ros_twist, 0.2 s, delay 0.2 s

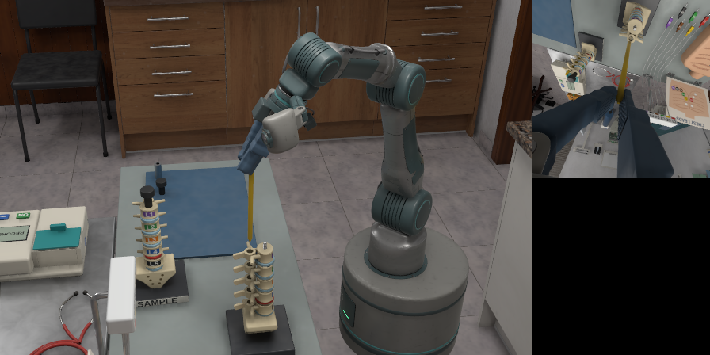R 476 314 1307, 51 0 -86, 1 100 0, 9. Base. Camera 614 1538 2044, -12 -84 -53, -99 14 0

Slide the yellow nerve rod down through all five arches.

twist: {linear: {x: 0.006, y: 0.006, z: -0.041}, angular: {x: 0.06, y: 0.03, z: 0.00}}
gripper: {position: 0.007}
cmd_vel: {linear: {x: 0.000, y: 0.000}, angular: {z: 0.00}}
